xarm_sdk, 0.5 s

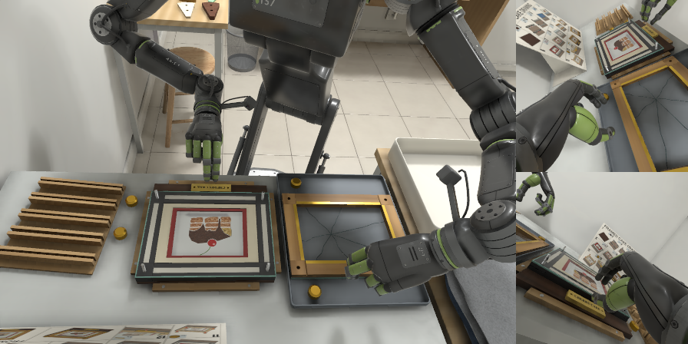R 381 -36 863, 63 30 -72, 65 31 70, 22, tips 15 28 125, 24 65 125, 6 65 125, -10 40 66, -21 39 59. L 468 328 893, -18 -10 -98, -54 84 1, 46, tips 15 -16 125, 24 -77 126, 6 -77 125, -10 -40 66, -21 -39 59. Base. Camera 828 210 1452, -64 -20 -75, -39 92 9
right.set_servo_cartesian([381.5, -35.6, 863.5, 135.8, 0.3, 115.5])
right.set_gripper_position(195)
right.move_thumb(14.7, 28.3, 124.8)
right.move_index(23.8, 65.2, 125.3)
right.move_middle(6.2, 65.4, 125.3)
right.move_ring(-9.9, 40.0, 65.9)
right.move_little(-21.3, 39.3, 59.3)
left.set_servo_cartesian([468.3, 328.2, 892.7, 179.3, -11.6, -147.1])
left.set_gripper_position(406)
left.move_thumb(15.2, -16.1, 124.6)
left.move_index(23.8, -76.8, 125.5)
left.move_middle(6.3, -77.0, 125.2)
left.move_ring(-9.6, -40.3, 65.6)
left.move_little(-21.4, -39.3, 59.1)
base.move(0.0, 0.0, 0.0)

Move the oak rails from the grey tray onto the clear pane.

right.set_servo_cartesian([351.5, 59.5, 888.0, 159.7, 0.2, 115.9])
right.set_gripper_position(409)
right.move_thumb(14.8, 16.0, 124.7)
right.move_index(23.8, 77.2, 125.3)
right.move_middle(6.2, 77.3, 125.2)
right.move_ring(-9.9, 39.9, 65.6)
right.move_little(-21.0, 39.3, 59.3)
left.set_servo_cartesian([457.7, 316.2, 888.8, 177.2, -6.8, -113.3])
left.set_gripper_position(404)
left.move_thumb(15.1, -16.3, 124.6)
left.move_index(23.8, -77.0, 125.6)
left.move_middle(6.3, -76.9, 125.3)
left.move_ring(-9.7, -40.3, 65.7)
left.move_little(-21.2, -39.3, 59.2)
base.move(0.1, 0.0, 0.0)
